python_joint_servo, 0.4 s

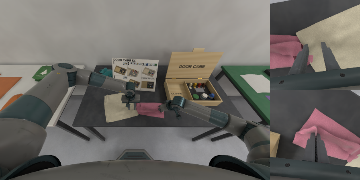R joints 30 48 -63 119 -144 70 -132, 499 -214 32, 31 17 -94, -29 95 8, 2. L joints 75 17 -113 101 -111 65 -90, 504 25 47, 0 -3 -100, 0 100 -3, 36. Torso joints 854. Base. Head 0 52. Camera 131 -1 772, 61 0 -79, 0 -100 0
right.servo_j([0.516, 0.846, -1.098, 2.070, -2.517, 1.230, -2.310])
right.gripper.move(0.002)
left.servo_j([1.311, 0.304, -1.965, 1.755, -1.930, 1.142, -1.565])
left.gripper.move(0.036)
torso.move(0.854)
base.move(0.000, 0.000, 0.000)
head.move(0.000, 0.906)

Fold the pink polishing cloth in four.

right.servo_j([0.516, 0.845, -1.098, 2.070, -2.517, 1.231, -2.309])
right.gripper.move(0.000)
left.servo_j([1.276, 0.289, -1.991, 1.729, -1.968, 1.140, -1.550])
